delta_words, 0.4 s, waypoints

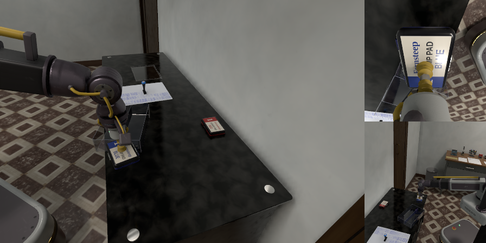R -155 376 379, 3 100 -1, -72 2 -70, 0. Camera 471, 2 58 81, 100 -3 0

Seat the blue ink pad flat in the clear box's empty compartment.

R left 65 away 157 tipaway 4 cw 23 tipright 11
